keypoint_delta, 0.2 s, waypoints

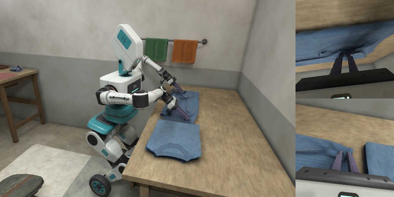R 295 605 1149, 74 65 -17, -23 0 -97, 20. L 341 592 1632, 73 66 -17, 23 0 97, 20. Base. Camera 1432, 1 38 93, 100 -3 0

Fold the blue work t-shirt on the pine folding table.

R490489503493511507489511493 L494487500490512511487513497 B500500500
